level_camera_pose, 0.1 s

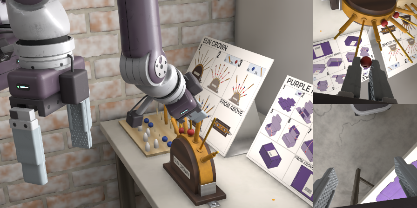R -138 243 501, 0 100 0, 38 0 92, 94. L 67 317 830, 43 63 64, -34 -55 76, 17. Base. Camera 1317, -2 34 94, 100 5 0
R465561375500600500538500592094 L517579457543563564466445576017 B500500500

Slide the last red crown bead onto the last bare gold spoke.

L525578454545562564473441576013
